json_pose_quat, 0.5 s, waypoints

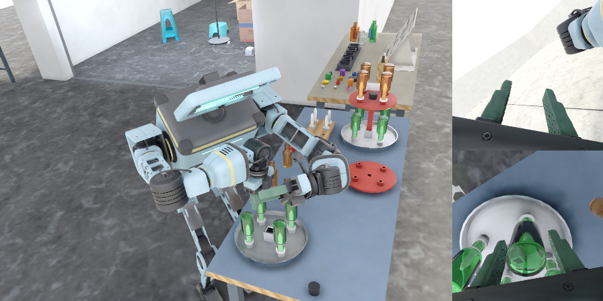R 393 17 119, 1 0 -100, -35 94 0, 57. L 594 -101 335, -16 -98 10, -65 3 -76, 44. Base. Camera 1263 -502 995, -76 36 -54, 49 87 -11
{"right": {"position": [0.393, 0.017, 0.119], "rotation": [0.004, -0.179, 0.984, -0.002], "gripper": 0.057}, "left": {"position": [0.594, -0.101, 0.335], "rotation": [0.309, 0.178, -0.649, 0.673], "gripper": 0.044}, "base": [0.000, 0.000, 0.000]}

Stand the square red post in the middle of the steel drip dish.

{"right": {"position": [0.393, 0.018, 0.151], "rotation": [0.005, -0.179, 0.984, -0.001], "gripper": 0.060}, "left": {"position": [0.595, -0.101, 0.374]}}
